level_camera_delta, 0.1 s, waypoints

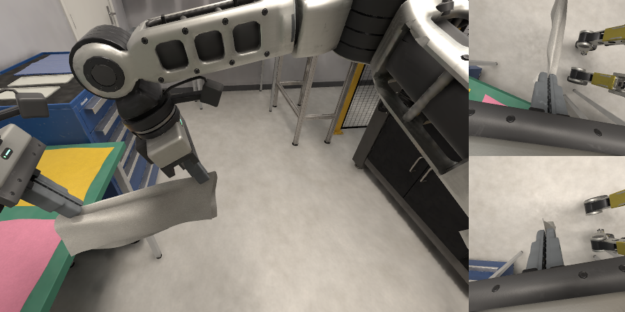R -59 264 267, 35 93 13, 34 0 -94, 2. L -246 264 199, 36 93 13, 34 0 -94, 2. Base. Head -20 40. Camera 465, 0 64 77, 100 0 0

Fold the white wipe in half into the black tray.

R500501502500499499502 L499501501499499500501 B569500501 E500501
